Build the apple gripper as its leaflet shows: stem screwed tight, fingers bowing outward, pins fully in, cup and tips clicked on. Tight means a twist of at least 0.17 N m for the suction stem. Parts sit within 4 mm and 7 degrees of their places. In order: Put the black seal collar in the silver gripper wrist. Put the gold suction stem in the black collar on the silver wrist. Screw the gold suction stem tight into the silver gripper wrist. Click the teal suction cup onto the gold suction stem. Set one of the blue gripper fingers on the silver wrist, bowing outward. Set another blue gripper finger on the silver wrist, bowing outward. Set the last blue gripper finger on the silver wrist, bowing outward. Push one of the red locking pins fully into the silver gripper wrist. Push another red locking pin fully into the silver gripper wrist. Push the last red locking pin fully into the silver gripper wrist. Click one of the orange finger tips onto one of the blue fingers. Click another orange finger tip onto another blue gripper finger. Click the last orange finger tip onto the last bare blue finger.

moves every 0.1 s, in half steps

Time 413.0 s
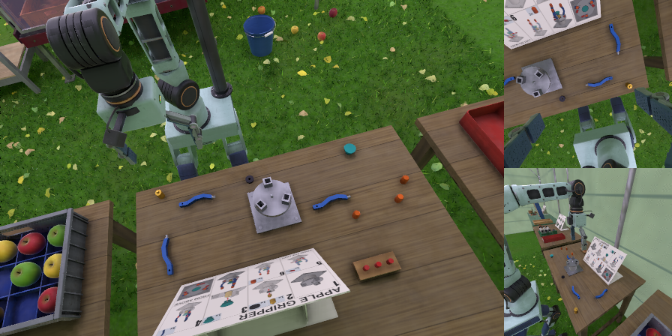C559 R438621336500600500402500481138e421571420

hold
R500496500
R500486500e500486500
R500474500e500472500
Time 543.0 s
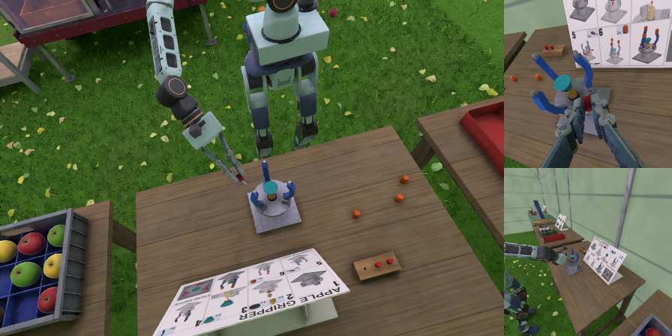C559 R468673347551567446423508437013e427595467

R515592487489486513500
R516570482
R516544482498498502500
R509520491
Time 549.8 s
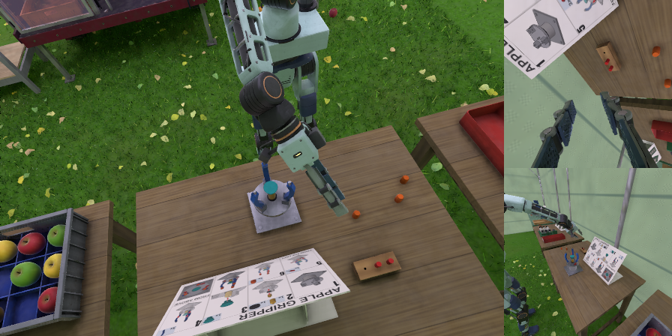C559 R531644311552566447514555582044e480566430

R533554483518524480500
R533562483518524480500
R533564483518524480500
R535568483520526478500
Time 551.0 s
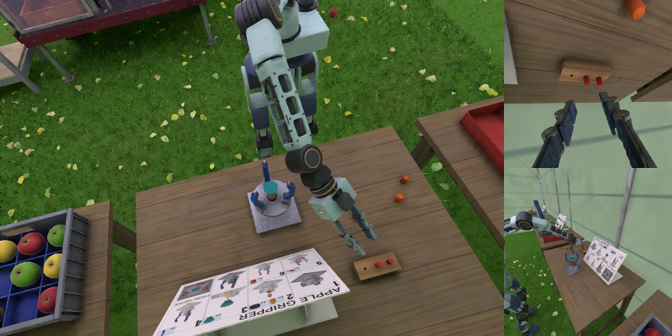C559 R552689300554566447569501572041e493597408

R513546489502504498500
R506520495
hold
R498500500
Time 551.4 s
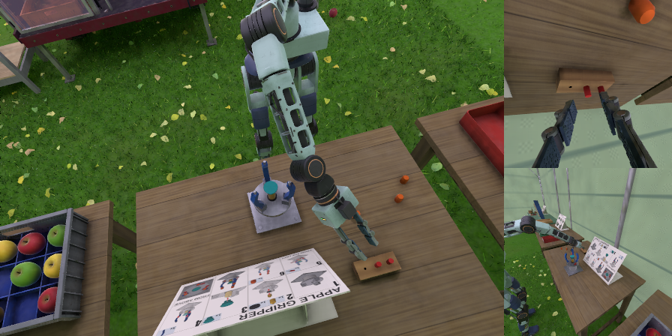C559 R554695298553566447570500571041e495602407

hold
hold
hold
R511514489500500500490
R522528478500500500485
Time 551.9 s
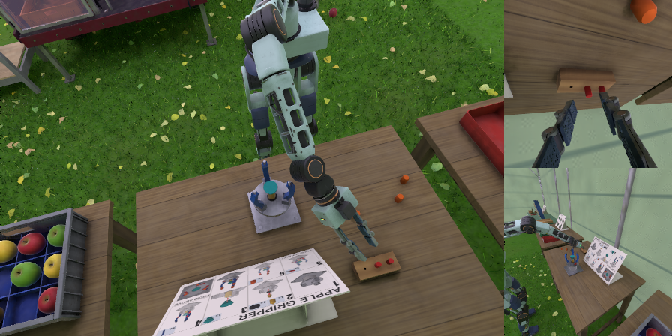C559 R554695298553566447570500571041e496604406

R528536473
R526532473
R522526478
R518522482
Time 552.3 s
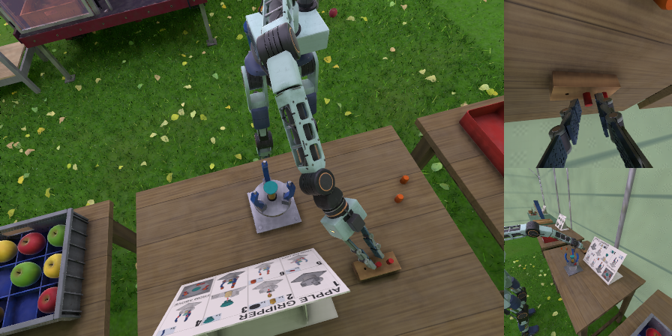C559 R560703292554566447570500571026e504614403

R509512489
hold
hold
R500500500500500500473
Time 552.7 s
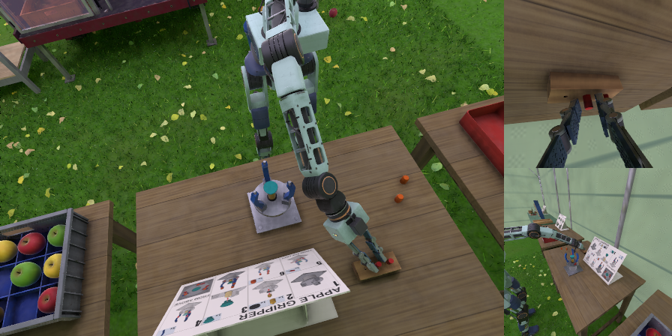C559 R561704291554566447570500571026e506617403

hold
hold
hold
hold
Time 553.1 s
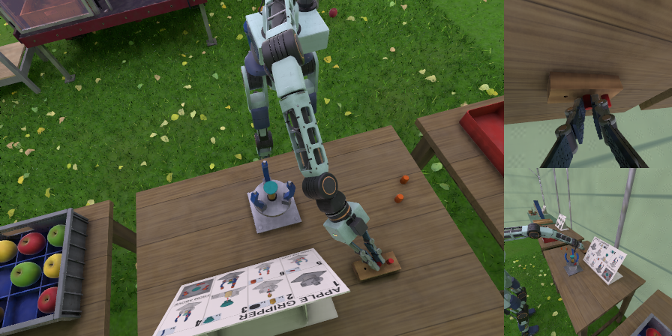C559 R561704291554566447570500571013e506617403

hold
R500498500
R500486500
R500472500
R500460500
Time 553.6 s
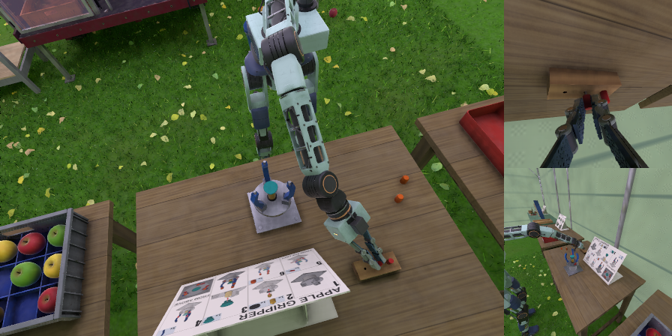C559 R562702291554566447570500571013e506614403

R500458500
R500460500500500500500
R500468500
R500482500
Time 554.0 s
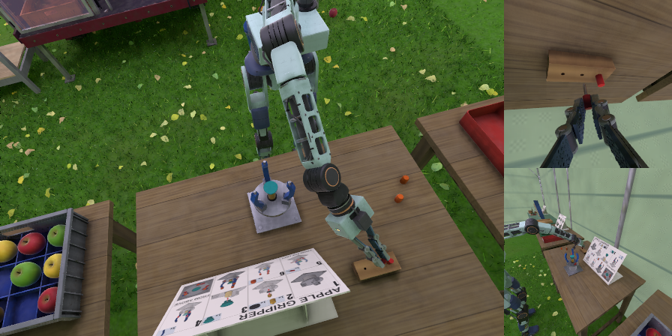C559 R561693291553566447571500571013e506608404

hold
hold
hold
hold
R501490514501498508500
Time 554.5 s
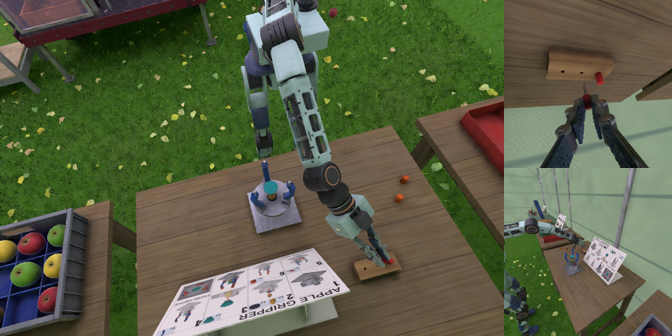C559 R562693291553566447570500571013e506607404

R501478532500496516500
R503470550500494524500
R500470560501492532500
R494470563503490536500
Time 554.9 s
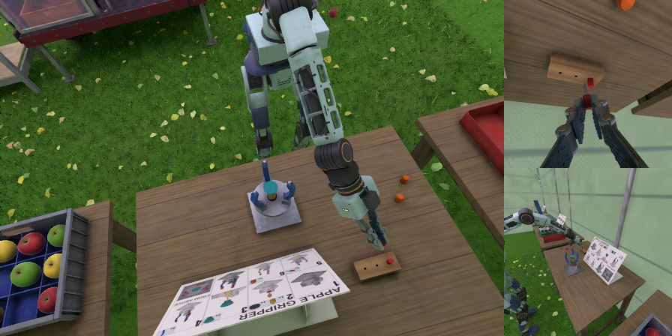C559 R562686302542575449565514575013e511591409

R490474563503490536500
R486482560506490538500
R481488556506488538500
R477494552506488538500
